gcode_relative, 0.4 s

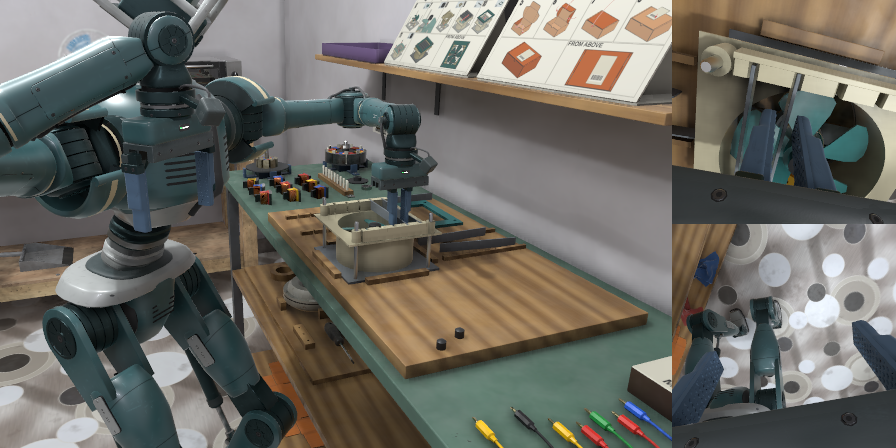R 299 -268 1099, 0 0 -100, 0 -100 0, 110. L 395 295 932, 1 -1 -100, -67 -75 0, 16. Base. Camera 814 -831 1333, -43 84 -33, 89 45 1

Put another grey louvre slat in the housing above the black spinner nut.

T2 G91 G1 X-4.8 Y9.8 Z27.0 A0.0 B0.0 C2.0 S15.8
